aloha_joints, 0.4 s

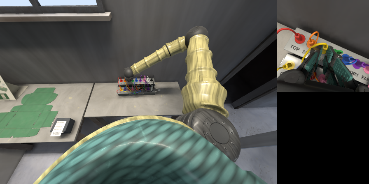R joints 100 50 49 115 45 59 -74, 742 -290 128, 49 -16 -86, -35 -94 -3, 13. Torso joints 822. Base. Head -30 54. Camera 113 -38 840, 50 -29 -81, -51 -86 0
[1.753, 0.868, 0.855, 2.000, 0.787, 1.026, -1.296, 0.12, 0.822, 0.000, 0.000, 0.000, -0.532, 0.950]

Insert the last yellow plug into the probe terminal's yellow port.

[1.768, 0.853, 0.861, 1.898, 1.138, 0.943, -1.548, 0.00, 0.828, 0.000, 0.000, 0.000, -0.529, 0.948]
